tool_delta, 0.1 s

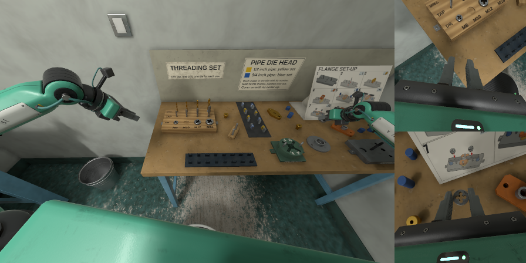R 703 485 544, 10 77 63, 99 0 -16, 28. L -249 336 392, 41 82 41, 71 -1 -70, 22. Base. Head 9 47. Camera 1412, 0 73 68, 100 0 0

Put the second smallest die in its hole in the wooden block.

R524455460505500495472 L500500500500500500500 B500500500
